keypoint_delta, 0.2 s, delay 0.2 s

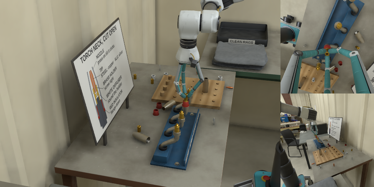R 159 692 1251, 0 100 3, -93 -1 36, 9, tips 0 -10 198, 8 5 199, -11 7 199. Base. Camera 869, -1 48 88, 100 2 0

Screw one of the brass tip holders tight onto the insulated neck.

R495502503484500487529500505t500502499i497499499m504497498
